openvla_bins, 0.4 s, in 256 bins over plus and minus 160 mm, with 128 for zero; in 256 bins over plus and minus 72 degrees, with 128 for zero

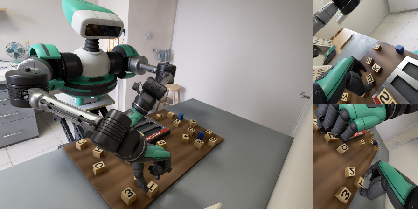R -14 204 467, 12 96 27, 57 -29 77, 23, tips 15 21 124, 15 73 125, 6 43 74, -10 40 66, -22 39 60. L -123 133 591, -10 91 41, 86 -13 50, 23, tips 15 -20 124, 15 -74 125, 7 -44 74, -10 -40 66, -21 -39 59. Base. Camera 429, 10 -91 -41

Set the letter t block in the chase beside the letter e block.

128 128 128 128 128 128 61 128 128 128 128 128 128 128 128 128 128 128 128 128 128 128 128 138 132 128 127 128 60 128 127 128 128 129 128 128 128 128 128 128 128 128 128 128 128 128 128
